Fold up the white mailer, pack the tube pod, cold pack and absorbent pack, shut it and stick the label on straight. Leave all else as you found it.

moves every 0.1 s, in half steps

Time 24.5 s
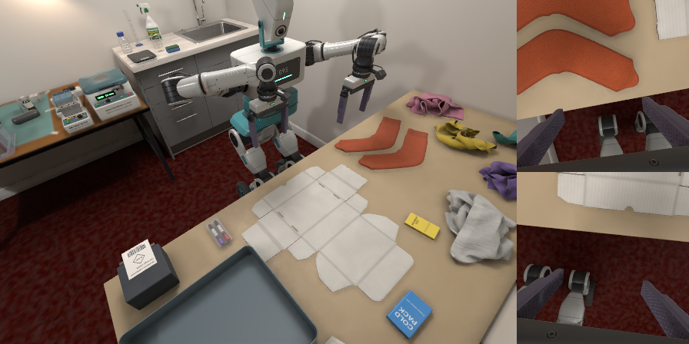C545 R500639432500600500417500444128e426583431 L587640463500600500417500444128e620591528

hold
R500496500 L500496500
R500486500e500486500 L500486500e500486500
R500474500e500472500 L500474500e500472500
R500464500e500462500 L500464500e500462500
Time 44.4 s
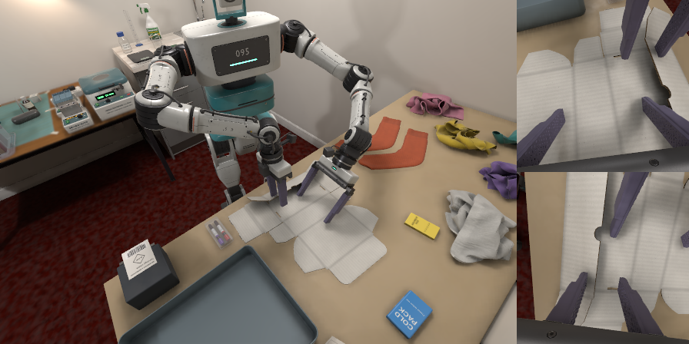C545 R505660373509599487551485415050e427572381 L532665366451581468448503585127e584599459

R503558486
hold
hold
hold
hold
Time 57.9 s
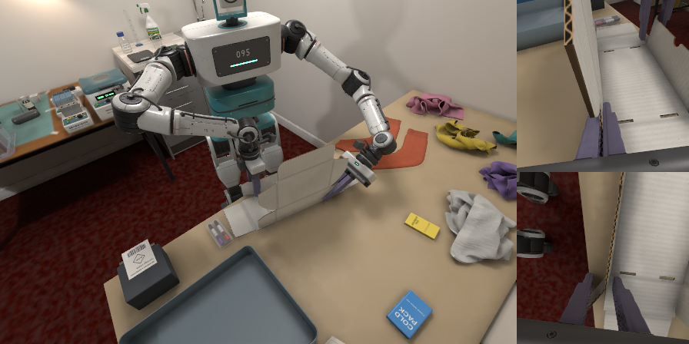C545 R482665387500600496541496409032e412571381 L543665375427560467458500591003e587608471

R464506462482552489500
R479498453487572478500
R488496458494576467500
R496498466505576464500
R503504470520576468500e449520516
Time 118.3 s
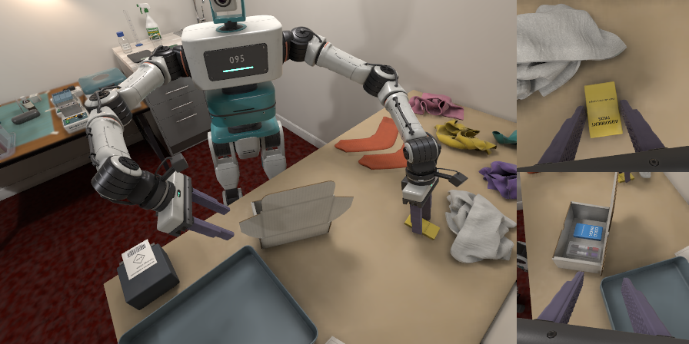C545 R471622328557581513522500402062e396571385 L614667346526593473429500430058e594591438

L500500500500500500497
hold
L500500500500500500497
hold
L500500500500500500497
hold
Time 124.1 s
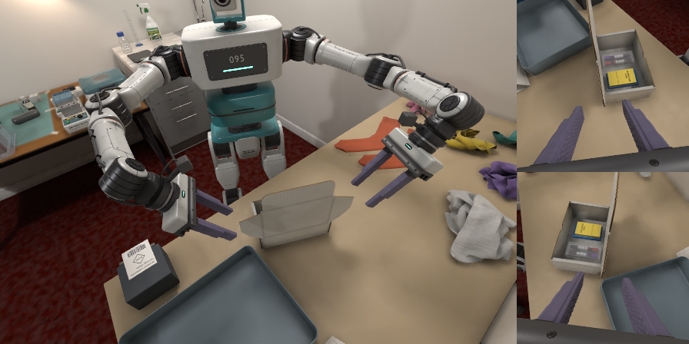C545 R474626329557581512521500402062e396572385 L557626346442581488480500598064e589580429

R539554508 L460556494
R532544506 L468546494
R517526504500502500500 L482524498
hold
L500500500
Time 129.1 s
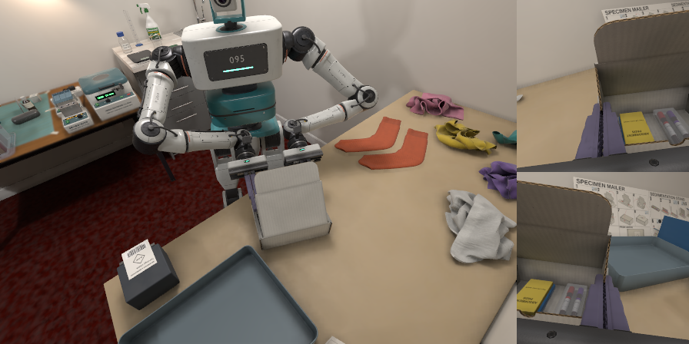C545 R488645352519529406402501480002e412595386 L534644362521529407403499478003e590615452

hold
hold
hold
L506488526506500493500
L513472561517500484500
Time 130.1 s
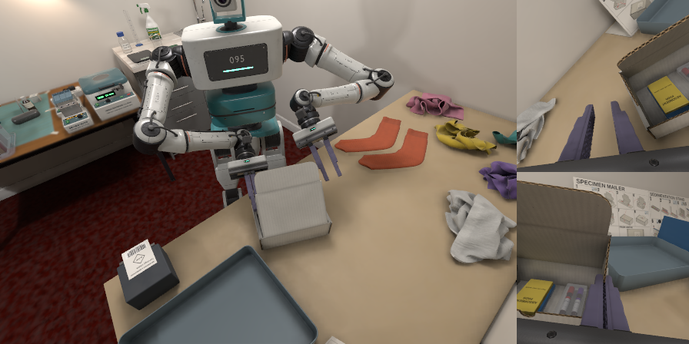C545 R488645352519529406402501480002e412595386 L548631369530559425410544499028e597599448

L515444473553534468500
L498444475552542474500
L482448475552546482500
L469452476550550490500
L462454478547554493500
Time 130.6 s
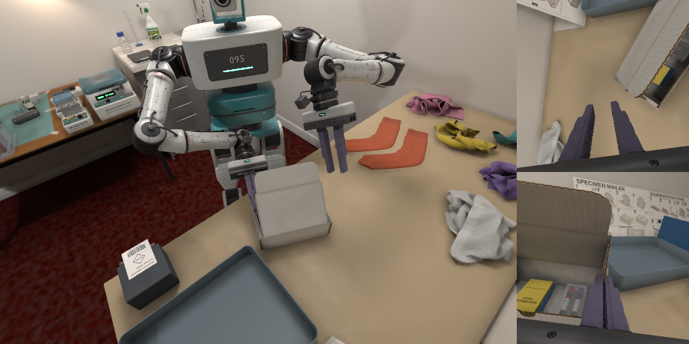C545 R488645352519529406402501480002e412595387 L544616361516586451432545557028e595582435

L450462477545554495500
L434470475543554494500
L414488472536550495500e426452427
Re500500500 L398508470526542494500e416460433
L400524481518534494500
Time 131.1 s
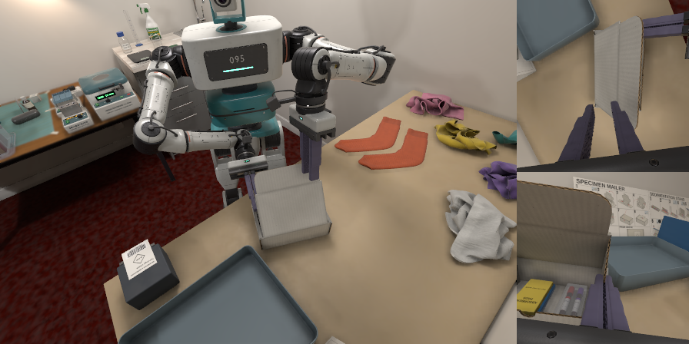C545 R488645352519529406402501480002e412595386 L525612355504597478466522591028e576570416

L408536497514528495500
L439538511509518498500
L474532520506508501500
L495530521505502503500
L498534516508500502500
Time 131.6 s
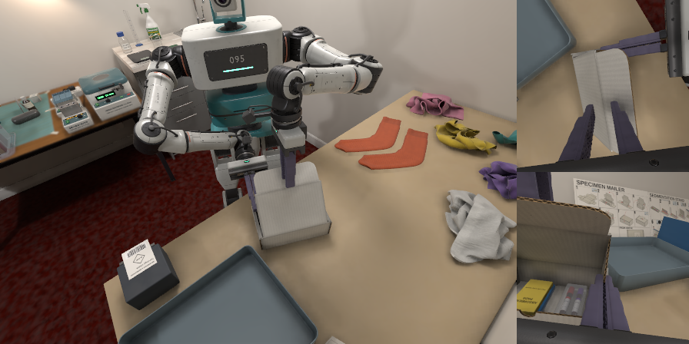C545 R487645352520528406402501480002e412595387 L511620358502599487480513597028e566573411

L500538508508500502500
L502540500506500501500
L504536493504498501500
L505532489504498501500
L505532487504498501500
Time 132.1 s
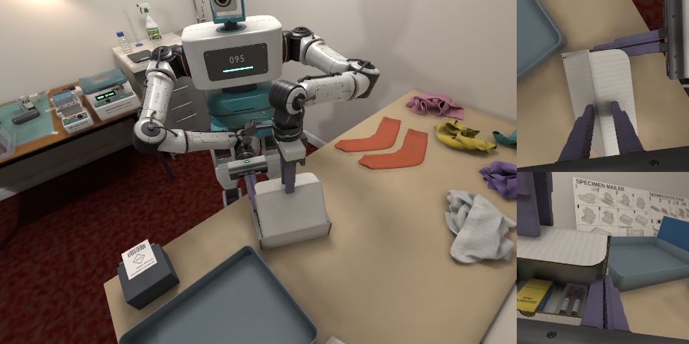C545 R487645352519529406402501480002e412595387 L511626358501600493481507598029e565576410

L505536487506498500500
L504534483504498499500
L505530481504500501500
L506524485
hold
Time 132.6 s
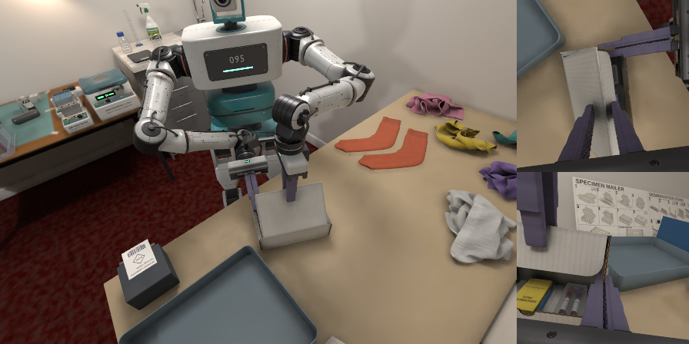C545 R487645352519529406402500481002e412595387 L511631354500600499481501598029e562578409

hold
hold
R502500500502498499516
hold
hold
hold
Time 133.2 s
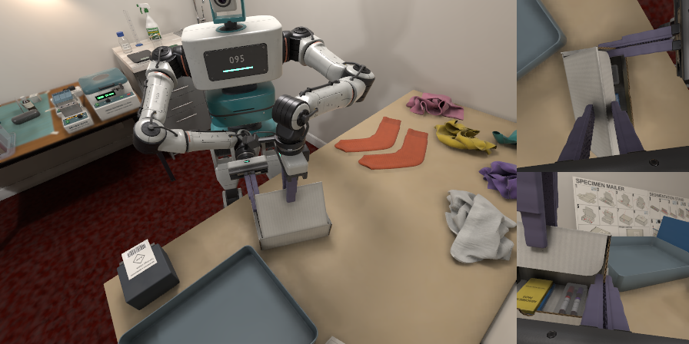C545 R487645352519529406402500481002e412595386 L511631354500600498481502598029e562578409

hold
R500502500
R498502500500500500500
R489494520501502504500
R474482547501506511500
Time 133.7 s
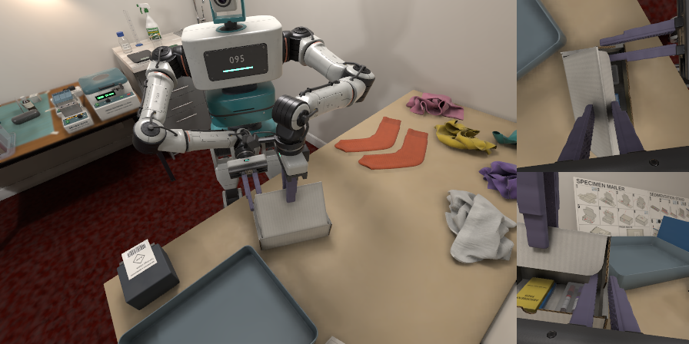C545 R487644354519530406402500480018e412595387 L511632354500600498481502598029e562578409

R452482535502508523500e500490498 L504516501494498499500
R435490498505510538500e488470491 L502522507486500497500
R434492460503502546500e472452489 L503528513479500495500
R445486439499492545500e457438489 L502534517472498495500
R455482427494482542500e450430494 L501538519470498495500
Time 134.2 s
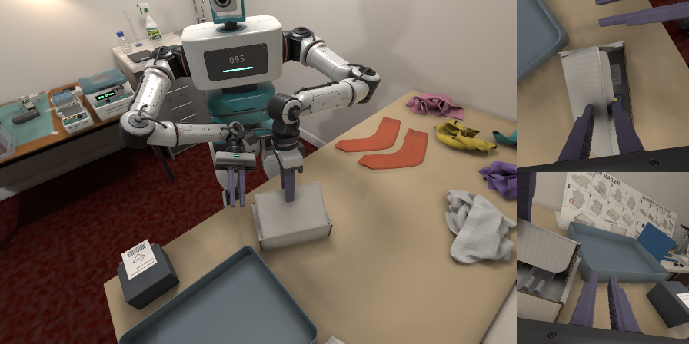C545 R471640351506534406407467482018e406585384 L511636357503598482481518597029e569581413

R462480420492476539500 L502540517470500495500
R467480417493476537500e434452508 L500538515474500496500
R469480420493476535500e423476518 L501534511479498495500e515516512
R477488445496482526500e442490516 L502530509484498496500e510510509
R491494477e473496508 L502524507490500498500
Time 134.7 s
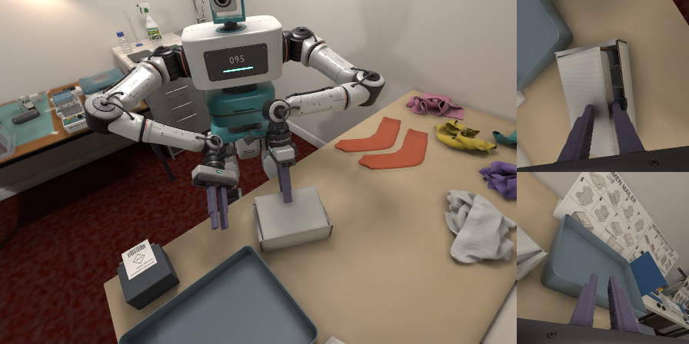C545 R463635332515531406428439469018e389574387 L510643360508591460482541590029e574586417

R500498498500498502500 L503516505496500501500
hold
R500502500
hold
hold
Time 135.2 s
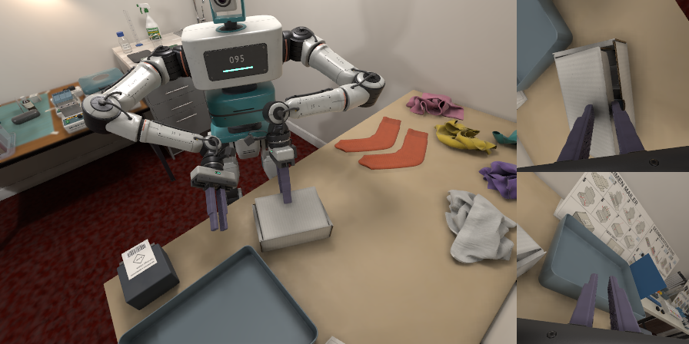C545 R463635331516531406430437467018e388574387 L510645361508590456483544588030e575587417

hold
R500500500500500500517 L502506500500498498513
hold
L502504500502500500500
hold
hold
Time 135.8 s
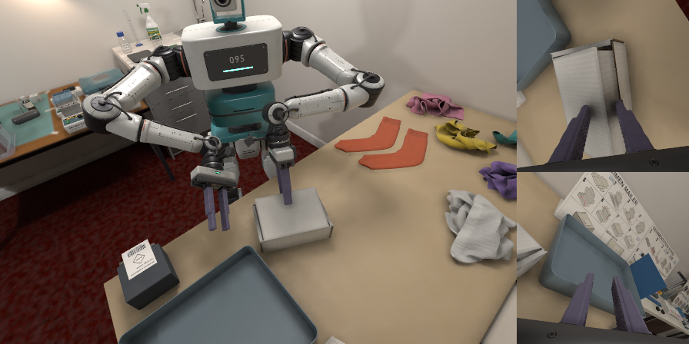C545 R463635331516531406430437467030e388574387 L510646361508590457483544588043e574587417

hold
L502500500506500501500
L503496503528500505500
L500494506546500507500
L498502510553500509500
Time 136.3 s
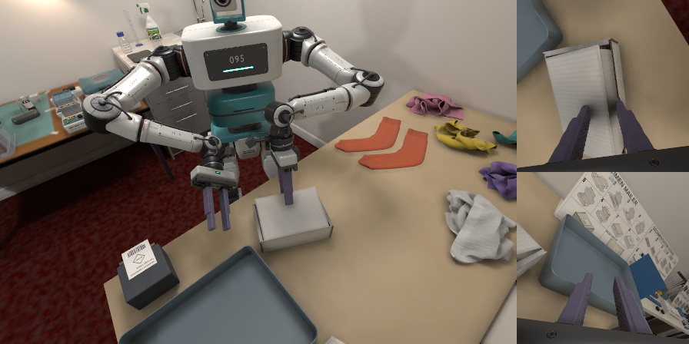C545 R463635331516531406430437467035e388574387 L510645362505597475482526595043e572585415

L497512512555500510500
L498520510549500508500
L498522508537500507500
L499522506522500503500
R488500499500496502500 L500520502
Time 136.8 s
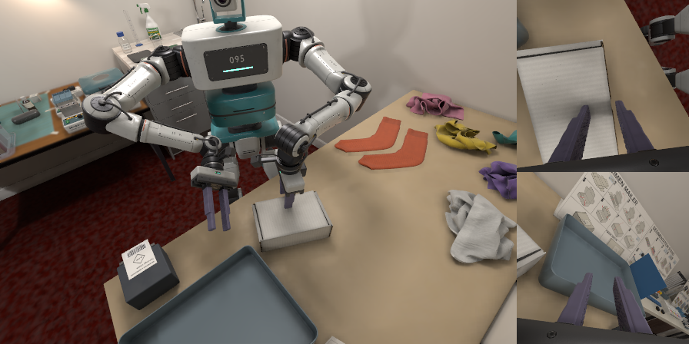C545 R463635331516531406430437467035e388574387 L510649364497599515481485597043e562586410

R451500498494486507500e425516535 L500514502
R418500498489476512500e369524570 L502500499500494500500
R403500500486470515500e355526599 L512470493500476498500
R407498501481464518500e368512613 L524450487499460498500
R417498502479458519500e394506616 L534464482499448498500
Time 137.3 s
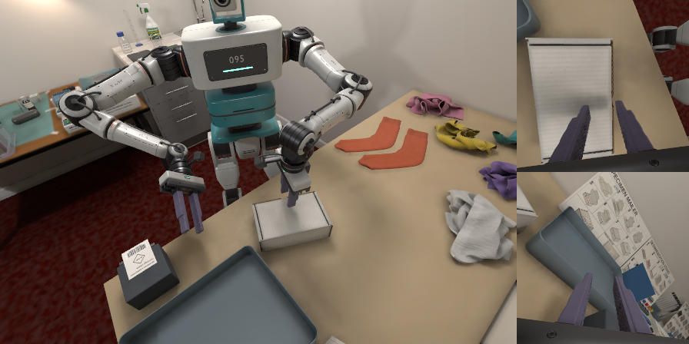C545 R442634330534523409446425461035e358578407 L512644362495599514465485593043e563584410

R425498504480458522500e418506611 L539486477499440498500
R437502505483464518500e445504587 L532498479499448498500
R451502504486470515500 L524500486498460500500
R460500502488474514500 L518498488500466500500
R460500502488476514500 L518498488500466500500
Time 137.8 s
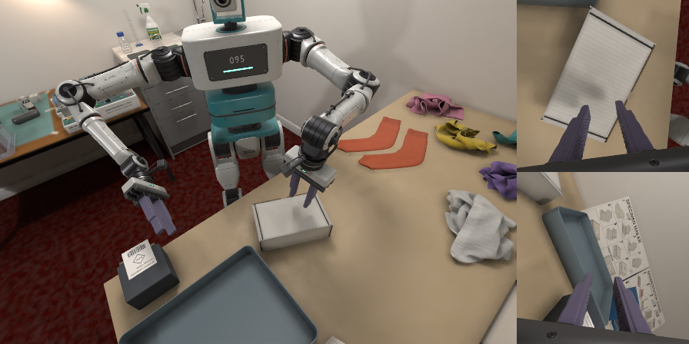C545 R426634330559517421473412460035e343578427 L520642358490599510428486568043e568584413

R458502504488474514500 L518498488499466498500
R458500504486474513500 L517498490499464498500
R455500505486474513500 L517498490498462500500
R453502507488472514500 L518498488500462500500e511494505
R436504507488468515500 L525496484500450498500e511492505
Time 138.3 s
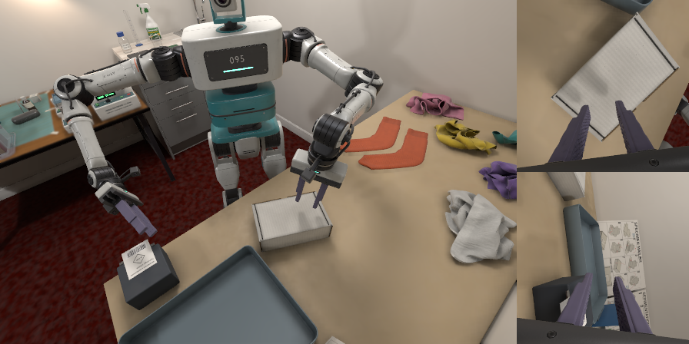C545 R412635331574517435494406468035e342576430 L525641355489599506408487538043e571584415

R416506506485466517500 L535494478499436498500e516494508
R405508507485468517500 L549492471499430498500
R408504506486472515500 L558492467499432498500
R441502504492484508500 L541496477498456500500
R481500501497494503500 L513498491498484500500
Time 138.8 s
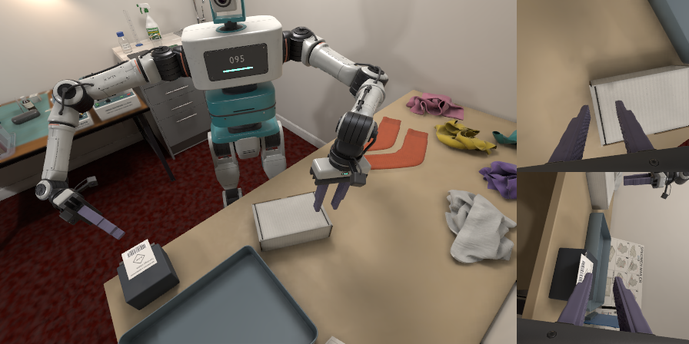C545 R390636332586522454514403480035e346577422 L537639348489599498402489482043e575583417

hold
hold
hold
R500500498
R503514495 L500500502500500500478
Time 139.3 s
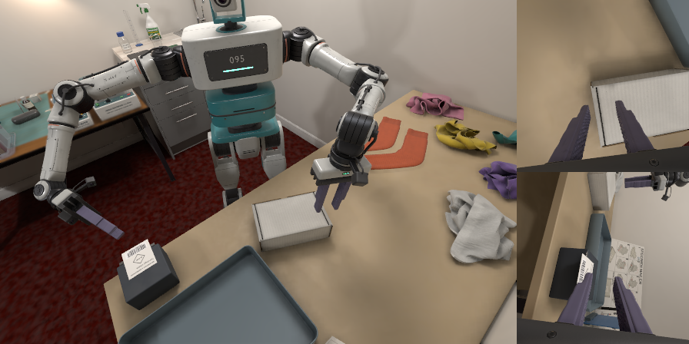C545 R390636332586522455514403480035e346577422 L537639347490599497402490481043e575583417

R509542490
R516558485
R523554483
R527540482
R532524481
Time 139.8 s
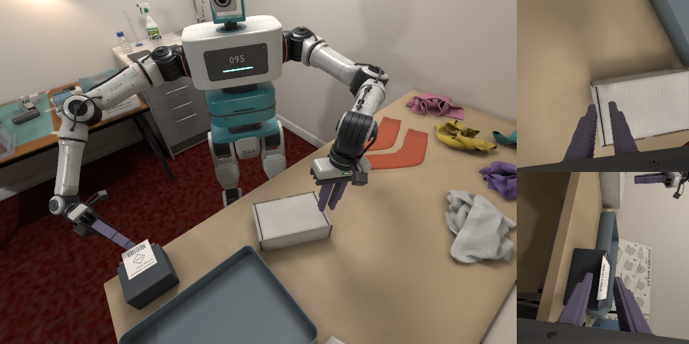C545 R396649328587522455514403481035e353585414 L537639348490599497402490481021e575583417

R527512484
R513502491
R502500499
L500500500
hold
R500500500500500500465
hold
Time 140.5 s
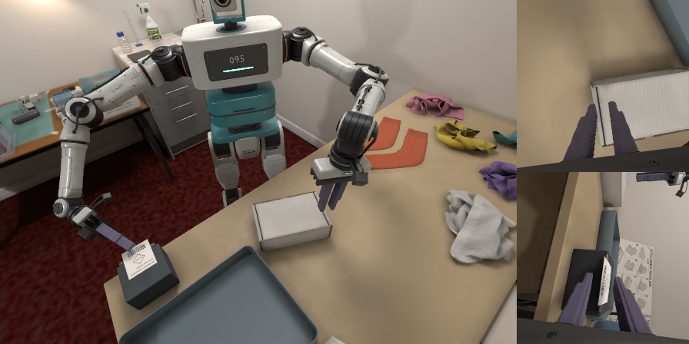C545 R398650326586522455514403481035e354586412 L537639348490599497402489481021e575583417

hold
hold
hold
hold
R496504507
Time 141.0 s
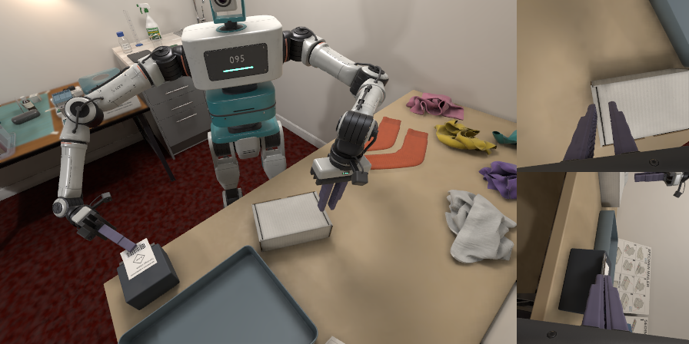C545 R398648326587520454513403482000e354586412 L537639348490599497402489481021e575583417

R487494517
R477476535
R465452549
R492448548502502500500
R549462535504506501500
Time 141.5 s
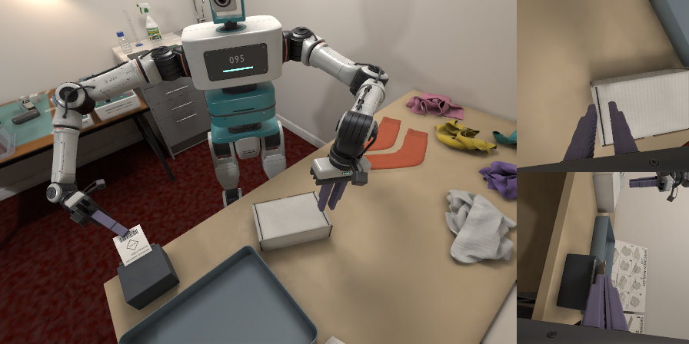C545 R394640335586522454514403480000e345577424 L537639348490599497402489481021e575583417

R596472527504510501500
R616478521504510501500
R621484518504510501500
R620486514504512501500
R608490515506510501500
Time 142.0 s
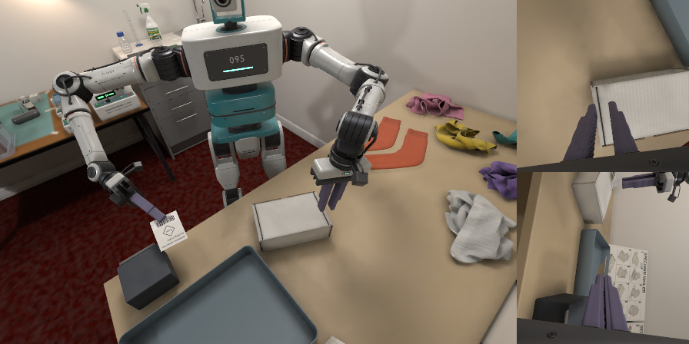C545 R421635341581525446513404476000e341575432 L537639348490599497402490481021e575583417

R579496514504508501500
R554498507502506500500
R544498505502504500500
R544496505502504500500
R544498505502506500500
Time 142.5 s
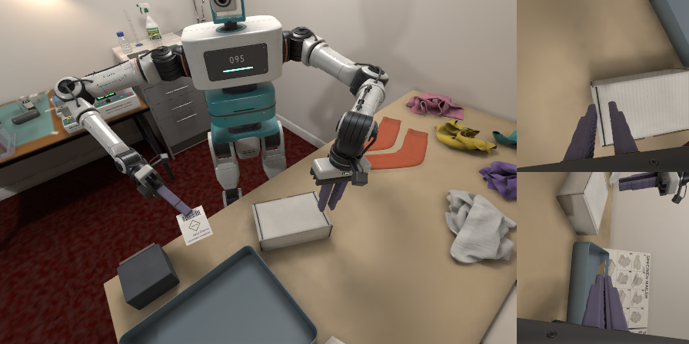C545 R441633344576527442512405471000e343578429 L537639348490599497402490481021e575583417

R536500505502506500500
R530500505e505522495
R528496503500504500500e506516491
R526498503
R526500504501504502500
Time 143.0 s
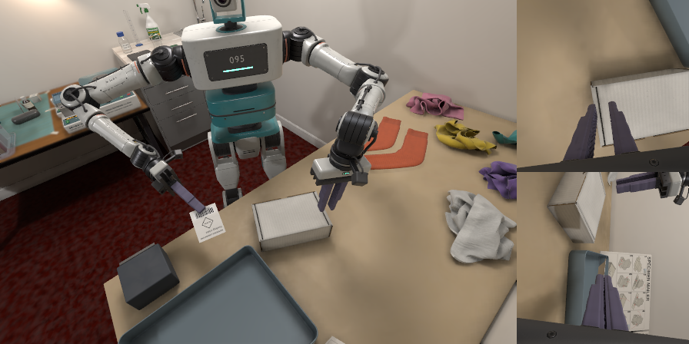C545 R450633345574528439511405470000e344583427 L537639348490599497402490481021e575583417

R526498503501504502500
R526500503502504500500
R526502504502504500500
R536500505502506500500
R570498509504510501500
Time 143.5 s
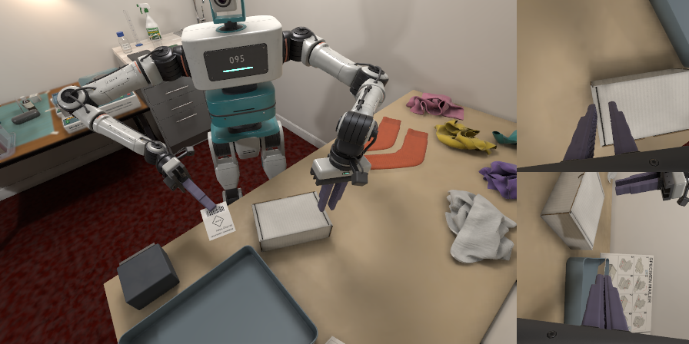C545 R458632347571530436511406468000e349581418 L537639348490599497402490481021e575583417

R604502514505512503500
R617508517505514503500e601512394
R619510520505514503500e618516400
R617510519503512503500e626524416
R619510518504510501500e630532436
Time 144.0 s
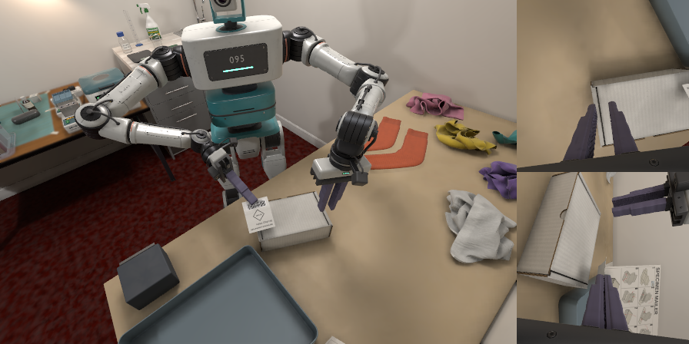C545 R486634351563534430509408463000e377585393 L537639348490599497402490481021e575583417

R621512518504508501500e634530451
R609510517502506500500e625528470
R563506512
R517500504
hold
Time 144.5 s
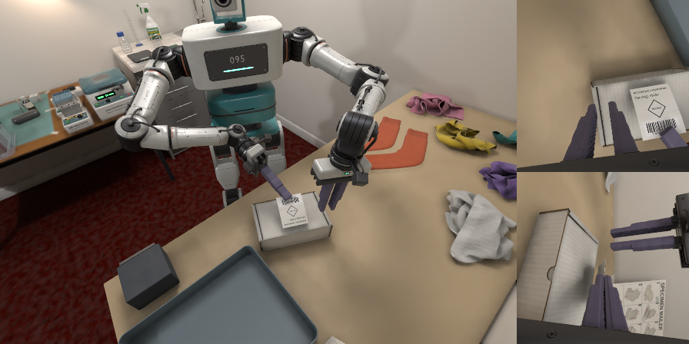C545 R511637356559536428508408460000e402591386 L537639348490599497402490481021e575583417

hold
R499518504 L465506493501500496500
R498534510 L427512486502502490500
R497538514 L411514484503502488500
R496534516 L415514485502500490500
